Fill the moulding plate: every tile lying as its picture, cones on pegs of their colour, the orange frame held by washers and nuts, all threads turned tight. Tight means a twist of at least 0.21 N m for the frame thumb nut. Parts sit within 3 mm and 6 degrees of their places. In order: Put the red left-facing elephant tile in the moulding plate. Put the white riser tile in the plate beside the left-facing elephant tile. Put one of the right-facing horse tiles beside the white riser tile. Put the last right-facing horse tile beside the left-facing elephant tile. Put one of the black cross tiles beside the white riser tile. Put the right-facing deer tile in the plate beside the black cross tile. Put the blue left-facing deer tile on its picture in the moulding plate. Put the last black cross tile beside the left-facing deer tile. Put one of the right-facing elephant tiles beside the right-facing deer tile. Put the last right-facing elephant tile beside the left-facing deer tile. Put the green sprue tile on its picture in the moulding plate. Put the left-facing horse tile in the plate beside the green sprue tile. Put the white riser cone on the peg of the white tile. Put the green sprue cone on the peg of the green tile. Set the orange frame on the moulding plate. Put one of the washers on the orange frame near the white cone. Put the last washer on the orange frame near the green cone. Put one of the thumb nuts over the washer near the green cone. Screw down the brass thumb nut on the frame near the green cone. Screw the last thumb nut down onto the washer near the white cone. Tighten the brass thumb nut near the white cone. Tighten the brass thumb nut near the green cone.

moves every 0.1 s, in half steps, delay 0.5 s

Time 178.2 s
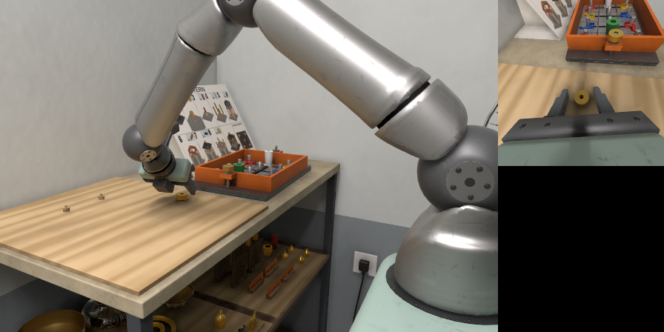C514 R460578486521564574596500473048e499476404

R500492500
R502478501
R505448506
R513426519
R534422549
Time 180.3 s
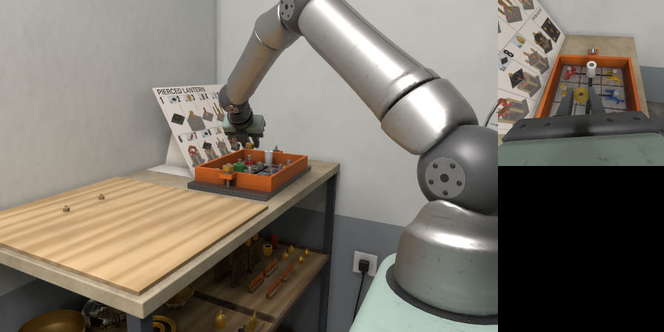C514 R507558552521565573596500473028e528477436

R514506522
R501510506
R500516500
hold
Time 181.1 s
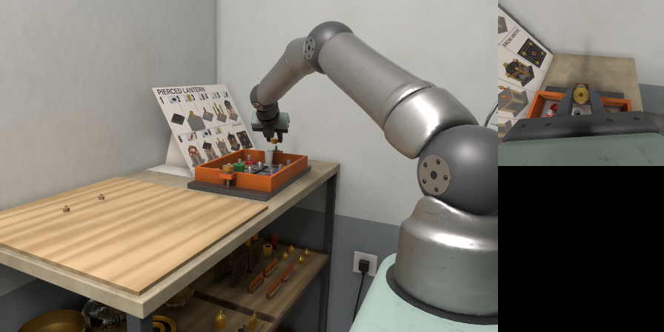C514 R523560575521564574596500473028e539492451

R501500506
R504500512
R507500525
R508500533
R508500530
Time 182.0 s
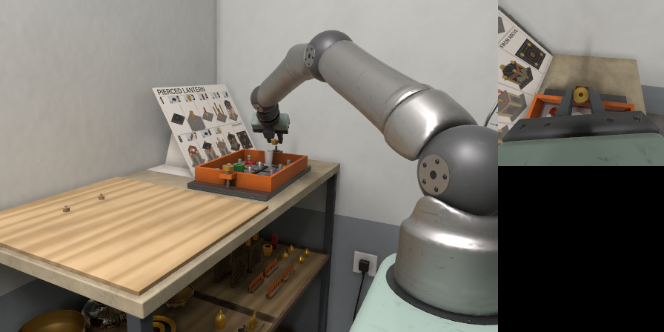C514 R524561580521564573596500473028e541498454

R500522500
R500520500
R500512500
hold
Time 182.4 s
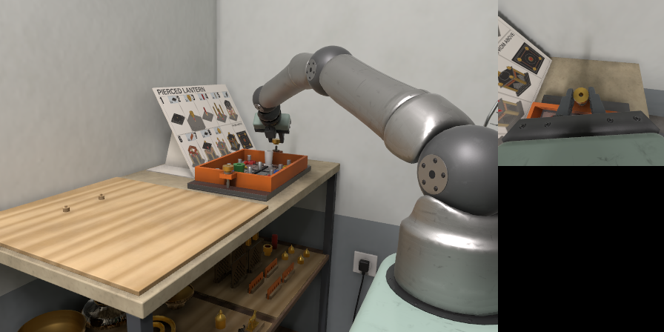C514 R525562583521564574596500473028e541503456

hold
R499508502500500500510
R499508502500500500506
hold
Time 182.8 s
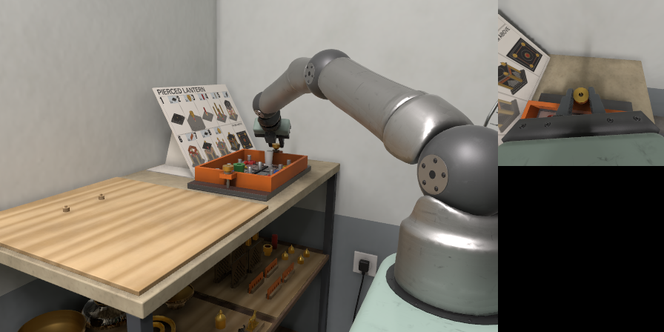C514 R525565583521564574596500473028e541504456

hold
R495502494
R484508484
R491506479
R509504480499500502500
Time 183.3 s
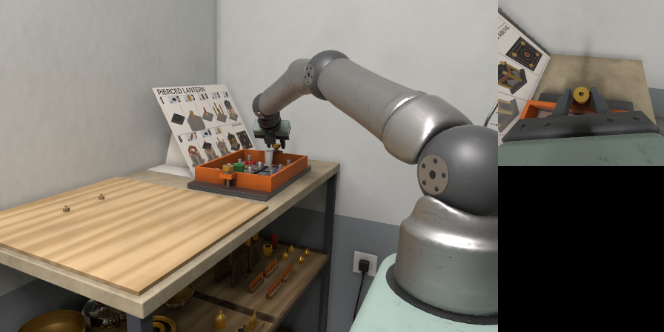C514 R525566583521564574596500473034e541505457

R523502502
R526500543
R519500560
R498502540
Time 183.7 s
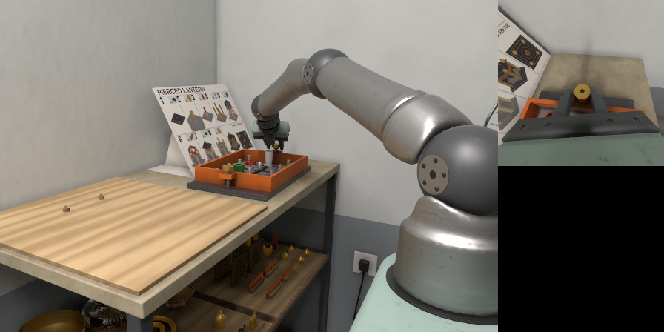C514 R524567581521564574596500473034e539502455

R479500509
R473500479
R472500456
R477500449
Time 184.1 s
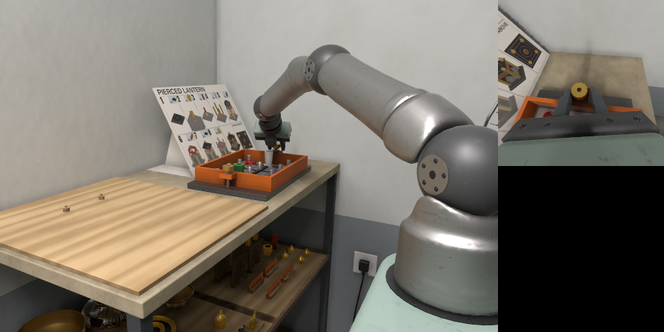C514 R527567585520564574596500473035e542511459

R499498463
R518500488
R529500528
R523500558
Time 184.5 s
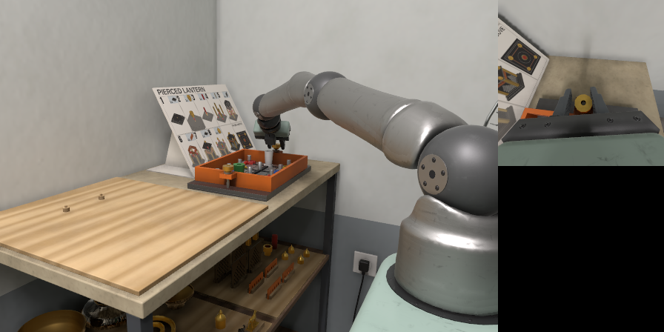C514 R525567585522564574596500472035e540508457

R506502551
R484502523
R473500490
R475498463
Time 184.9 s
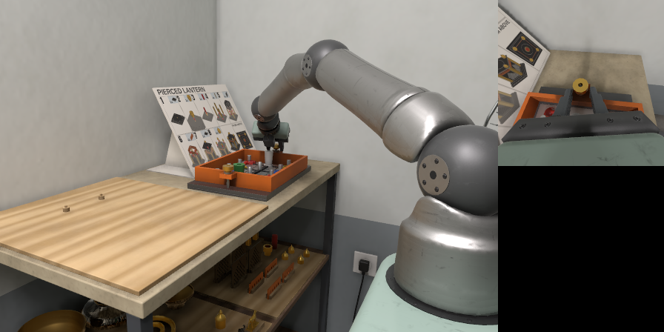C514 R525567580520564574596500473034e541503456

R473498449
R490498456e495430479
R511500474
R526500511
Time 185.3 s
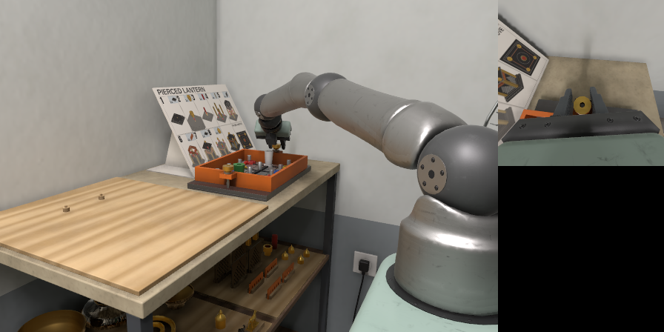C514 R526567588521564573596500472035e541515459

R525500552
R516502558
R490502535
R476500503
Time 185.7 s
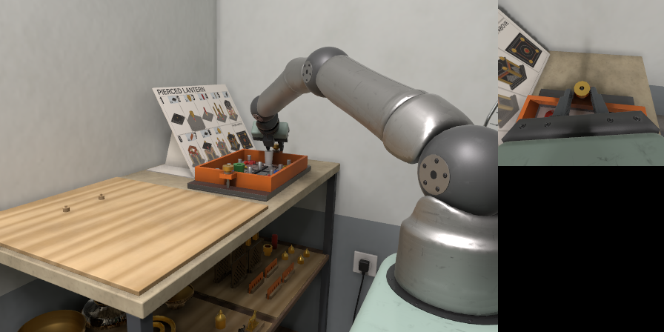C514 R524567579521564574596500473034e540499454

R475500473
R472498453
R481498450
R503500465
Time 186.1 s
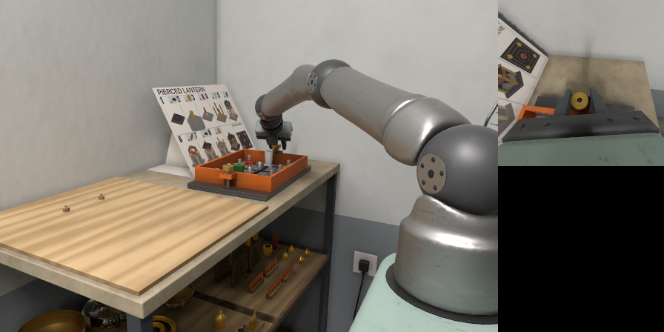C514 R527567588521564574596500473034e542516460

R519500494
R528500537
R522500559
R500502544
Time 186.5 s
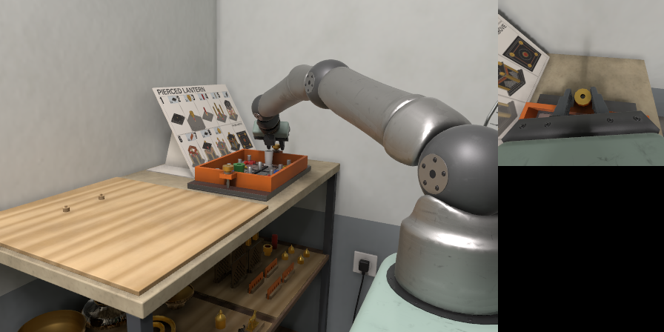C514 R524567582522564574596500472035e540503456

R480500515
R473500483
R475500460
R475498448
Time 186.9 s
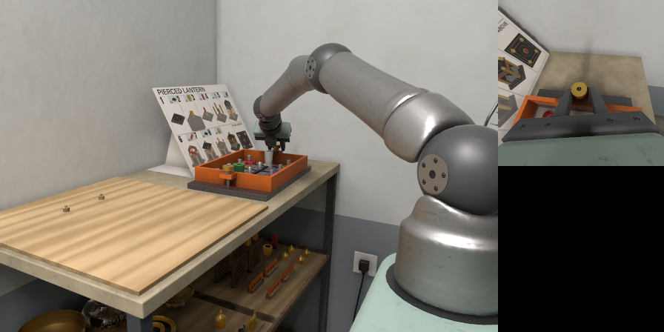C514 R526567584520564574596500473034e543510459

R495498459
R514500480
R528500520
R527500556
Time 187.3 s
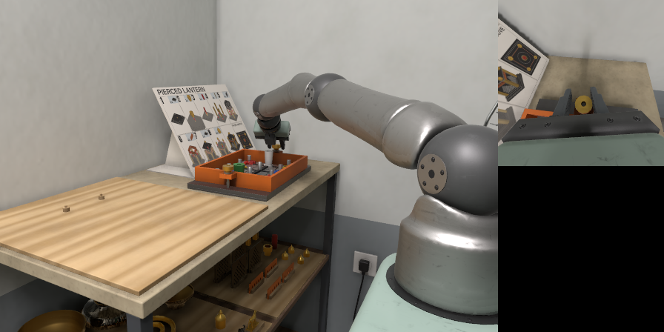C514 R526567586522564574596499472035e541509458

R511500554
R486502530
R473502496
R474502467
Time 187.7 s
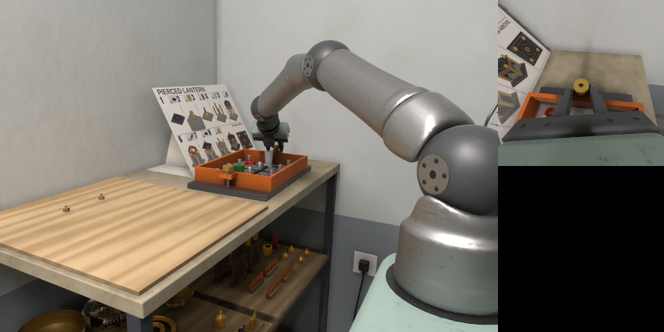C514 R525567579520564574596500473034e541502456

R474500450
R485500452
R506500470
R523500502
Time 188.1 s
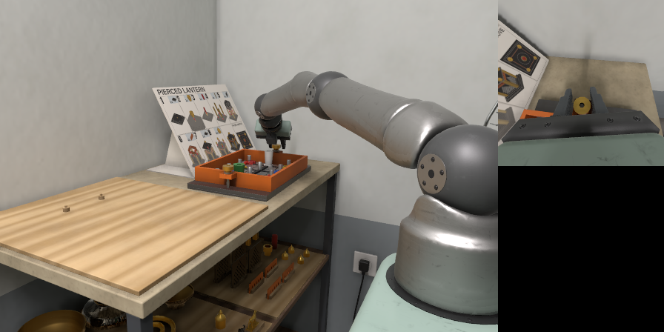C514 R526567588521564574596500472035e542515459

R528500544
R519500560
R497500542
R477500508
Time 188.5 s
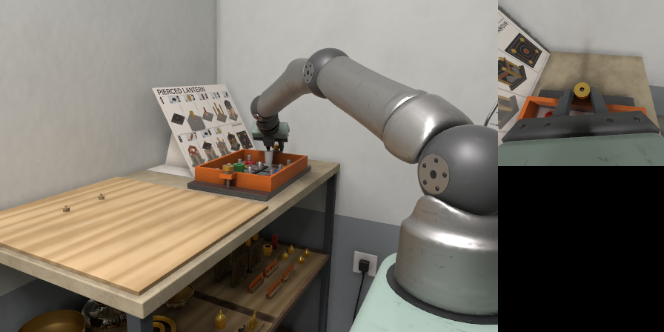C514 R524567579521564574596500473034e540500454

R473502476
R474500454
R478500452
R496500470
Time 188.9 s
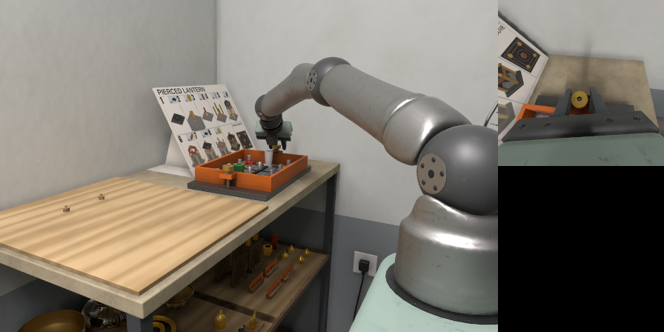C514 R527567587521565574596500473034e542516460

R510500493
R512500511
R503500520
R499502512
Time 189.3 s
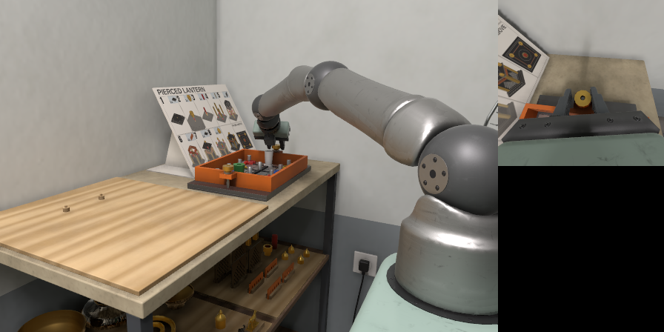C514 R525567582522564574596500472035e540504456

hold
hold
hold
R491500491
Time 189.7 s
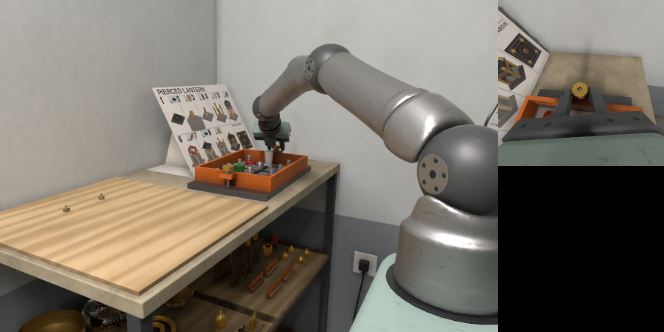C514 R525567582521564574596500473034e541504456

R484500481
R498500479
R516500487e512474494
R524498522
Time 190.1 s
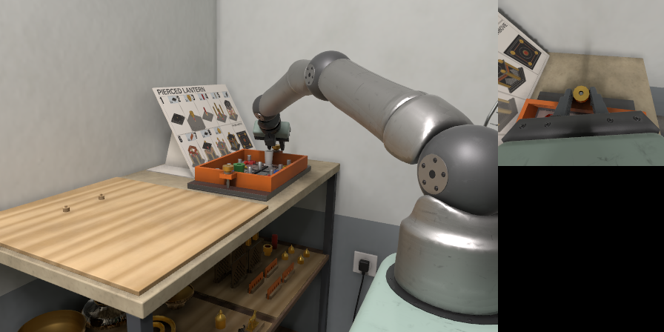C514 R525567583521564574596500473034e541505457

R524498556
R511500554
R488502528
R473500493
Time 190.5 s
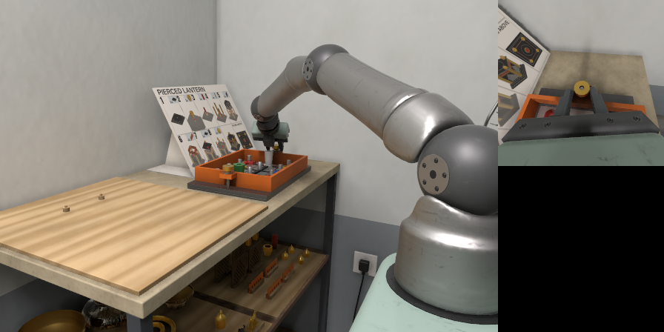C514 R525567579521564574596500473034e541500455

R477500464
R473498449
R487498456
R510498473
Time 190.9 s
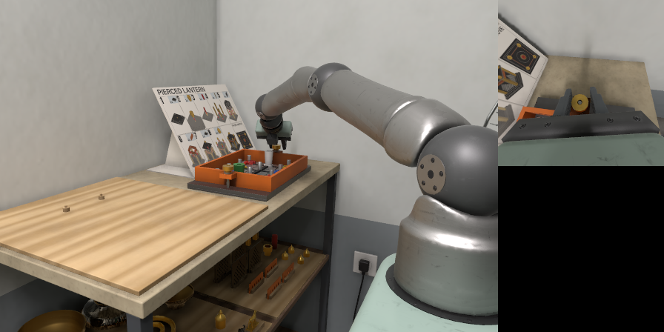C514 R527567588521565574596500473034e542517460

R524500507
R527500548
R517502559
R493502537
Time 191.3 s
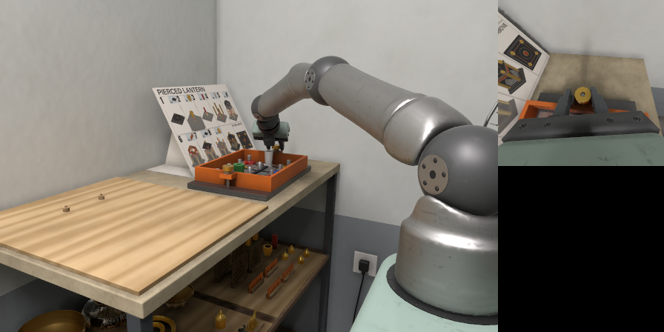C514 R524567581522564574596500472035e540502455

R477500505
R474500474
R474500454
R479500451
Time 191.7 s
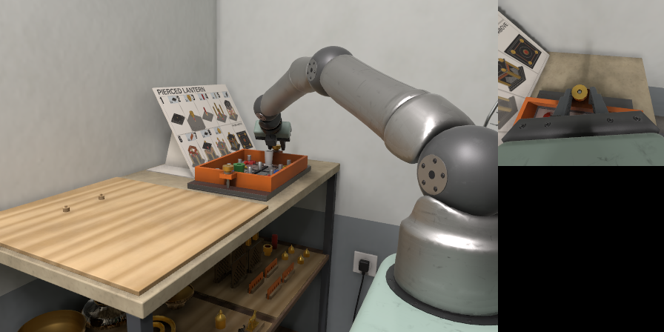C514 R527567585520564574596500473034e543511459

R503500465
R520500489
R527500531
R522500559
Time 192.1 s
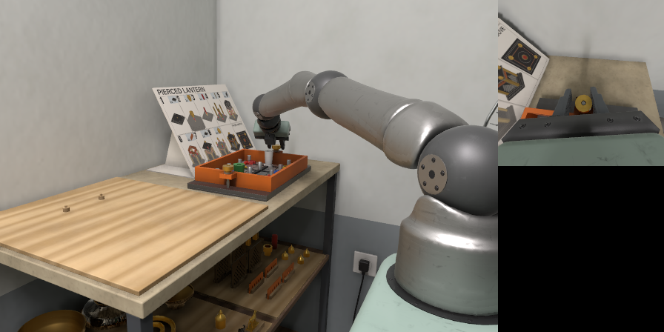C514 R525567585522564574596500472035e541507457

R505502548
R481500521
R472498488
R476500461
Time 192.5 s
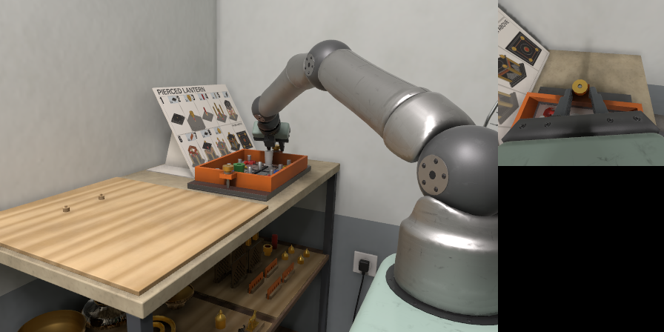C514 R525567580520564574596500473034e542503456

R474500447
R489498460
R509498484
R511498505
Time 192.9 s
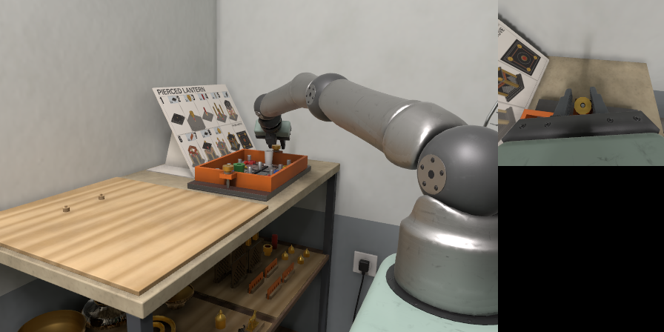C514 R526567588521564573596500472035e542515459

R506502519
R500502514
R501500506
hold
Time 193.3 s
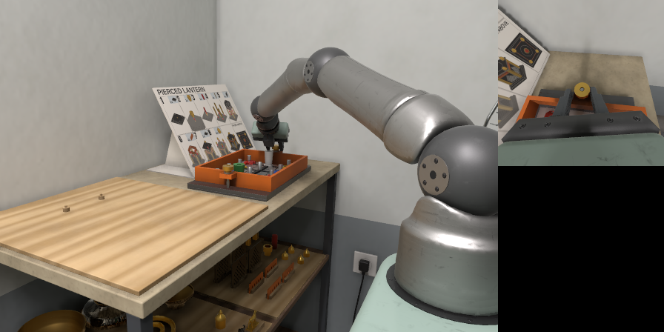C514 R524567580521564574596500473034e540501455

hold
hold
R500500500500490500500
R499500502500476500500
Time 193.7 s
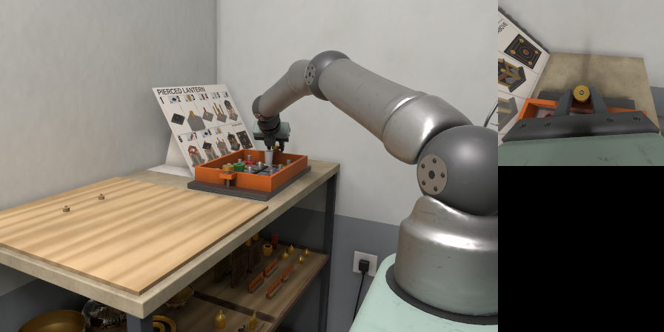C514 R525567583521564574596500473034e541505457

R499500502500460500500
R497500500500450500500
R500500500500456500500
R498498499500470500466
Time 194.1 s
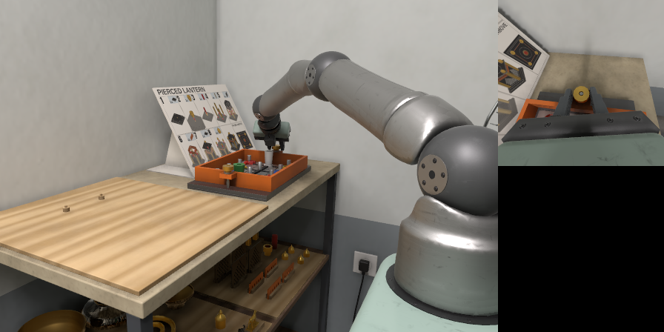C514 R525567583520564574597500474034e542504457

R498498499500484500500
hold
hold
R500500500502502501500
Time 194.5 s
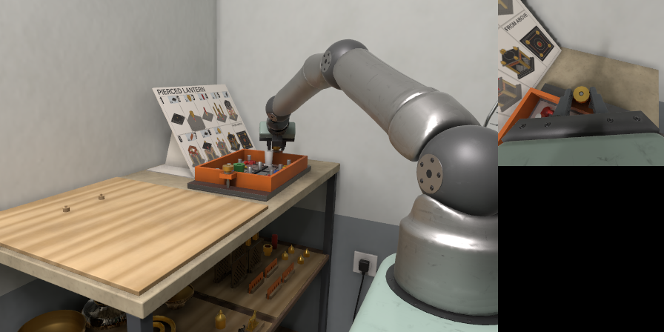C514 R525567583497564576600500504034e555498457

R500500500502512501500
R500500500499522502500
R502502501497536500500e446514496
R503500500500548500500
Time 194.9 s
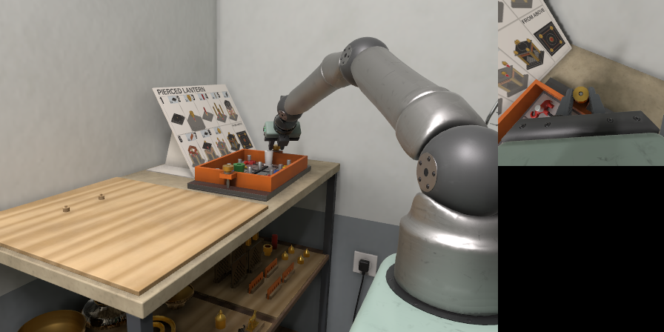C514 R525567583490564576599499514028e559498458

R503500500500552500500
R501500498500552500500
R501500498500544500500
R501500498502532501500
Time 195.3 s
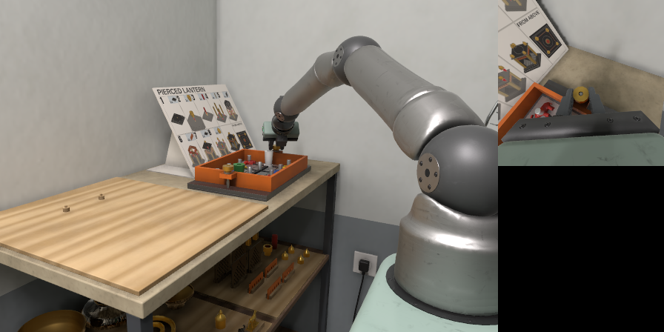C514 R525567583499564577600500502028e550499457

R498500499502518501500
R498500499
hold
hold
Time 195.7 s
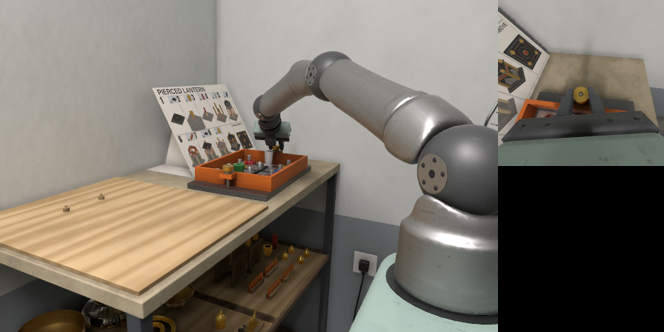C514 R526567583527564572594500465027e539511458

R498500499500504500510
R498500499500504500507
hold
hold
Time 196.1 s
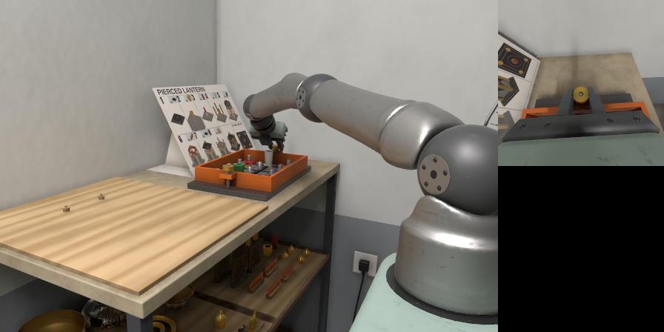C514 R526567583534564569590500457027e537516458

R500500500500496500500
R500500500500486500500
R502498501500472500500
R499500502500456500500
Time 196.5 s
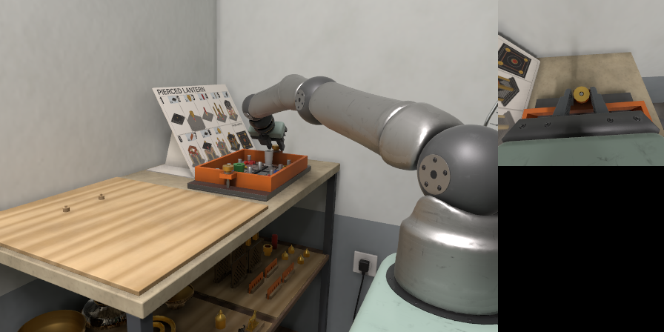C514 R525567583534564569589500455034e536518458

R497502500500446500500
R497500498499444502500
R497500498499452502500
R497498500502464501500
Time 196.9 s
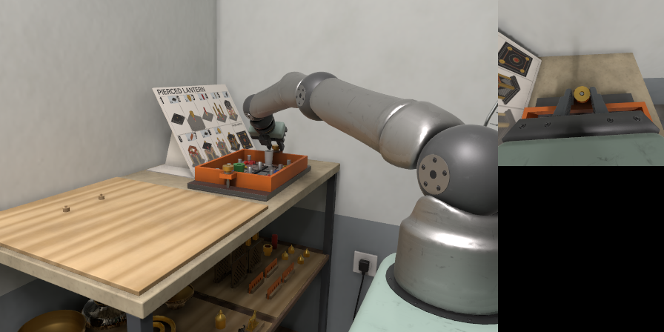C514 R525567583529564571593500462034e539509457

R497500500500478500466
hold
hold
hold
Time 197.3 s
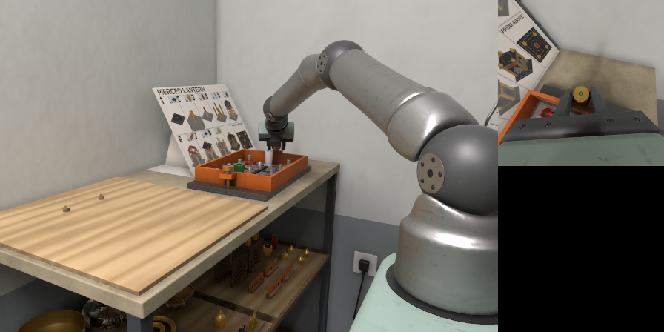C514 R525567583500564577600500501034e553498457

R500500500499506502500
R500500500499516502500
R502500501500532500500
R502500501500546500500
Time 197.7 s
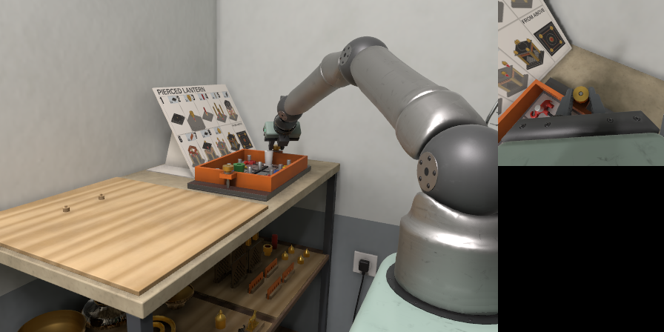C514 R525567583490564576599499514028e558498458

R503500500500552500500
R503500500502554501500
R501500498502548501500
R500500500500536500500
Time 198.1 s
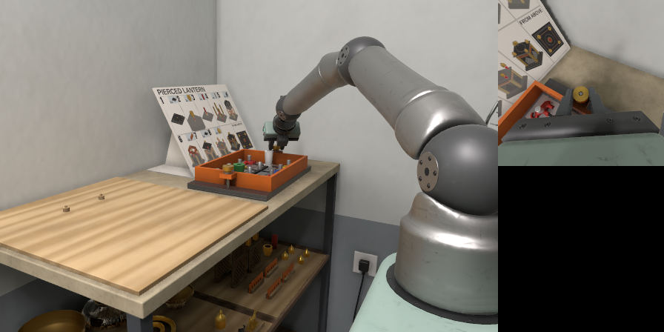C514 R525567583495565576600500506029e552498457

R500500500500522500500
hold
R498500499
hold
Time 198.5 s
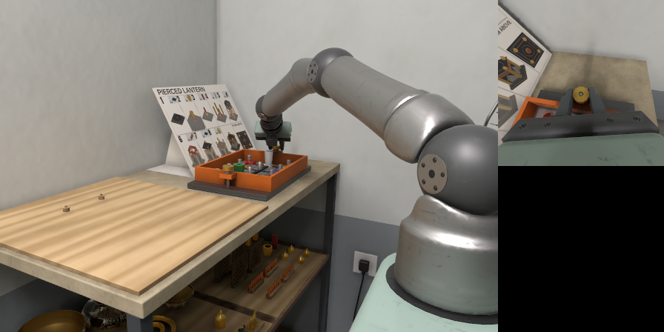C514 R526567583525564573595500468028e539510457

hold
R498500499502504501510
R498500499502504501507
hold
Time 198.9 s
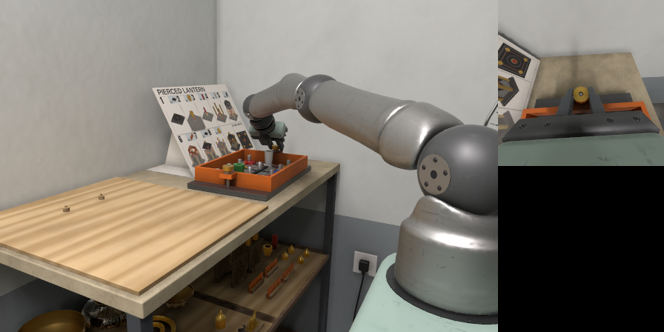C514 R526567583534564569590500456027e537517458

hold
R500498500500494500500
R499500502500486500500
R500498503500472500500
R499500502500456500500e546422494
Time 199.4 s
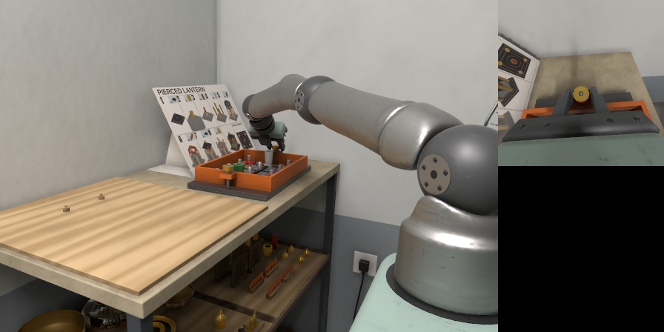C514 R525567583534564569589500455034e536517458

R500498500500446500500
R497502498500444500500
R496500499500452500500
R497498500499464502500
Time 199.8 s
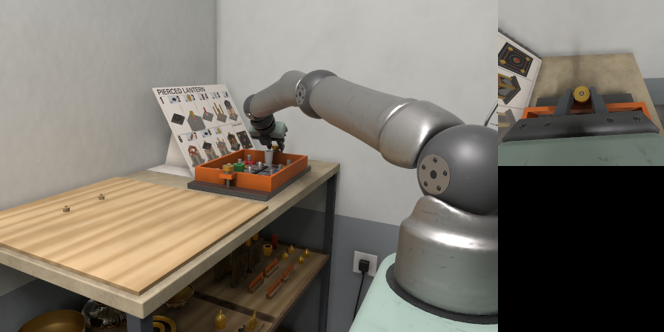C514 R525567583529564571593500462034e539509457

R499500502499478502466
hold
R498500499500498500500
hold
